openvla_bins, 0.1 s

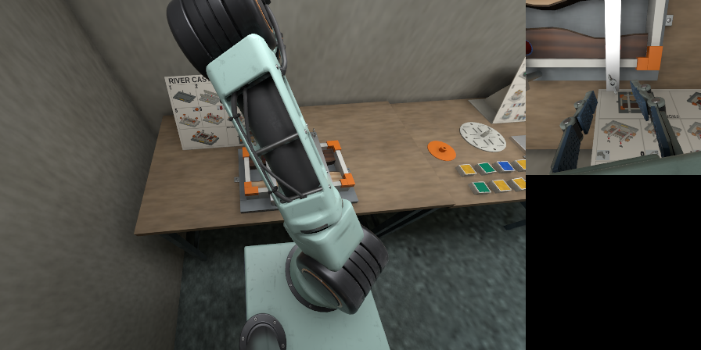R 14 -190 758, -1 53 85, -93 30 -19, 60. Base. Head -5 58. Camera 1552, 0 -53 -85

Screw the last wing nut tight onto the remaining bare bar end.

128 124 121 128 111 101 112 128 128 128 128 128
